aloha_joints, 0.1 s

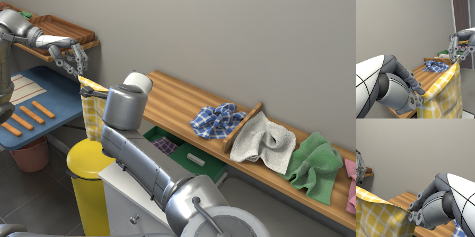R joints 88 75 -80 138 32 -38 103, 568 -51 1211, 22 55 -81, 85 30 43, 0, tips 18 45 134, 26 55 136, 7 51 136, -12 47 60. L joints 41 38 6 137 72 -91 43, 546 159 1212, 12 -55 -82, -82 42 -39, 0, tips 18 -44 133, 26 -56 135, 7 -55 134, -11 -46 61. Torso joints 724. Base. Camera 162 -572 1637, 62 51 -60, 67 -74 7
[0.724, 0.659, 0.101, 2.396, 1.256, -1.590, 0.744, 0.00, 0.018, -0.044, 0.133, 0.026, -0.056, 0.135, 0.007, -0.055, 0.134, -0.011, -0.046, 0.061, 1.533, 1.316, -1.390, 2.410, 0.557, -0.667, 1.803, 0.00, 0.018, 0.045, 0.134, 0.026, 0.055, 0.136, 0.007, 0.051, 0.136, -0.012, 0.047, 0.060, 0.724, 0.000, 0.000, 0.000]

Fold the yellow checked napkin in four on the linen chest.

[0.669, 0.645, 0.086, 2.400, 1.237, -1.568, 0.703, 0.00, 0.020, -0.062, 0.126, 0.023, -0.045, 0.131, 0.006, -0.048, 0.131, -0.011, -0.046, 0.060, 1.479, 1.297, -1.396, 2.400, 0.520, -0.659, 1.796, 0.00, 0.020, 0.067, 0.125, 0.023, 0.042, 0.131, 0.005, 0.041, 0.130, -0.011, 0.046, 0.060, 0.724, 0.000, 0.000, 0.000]
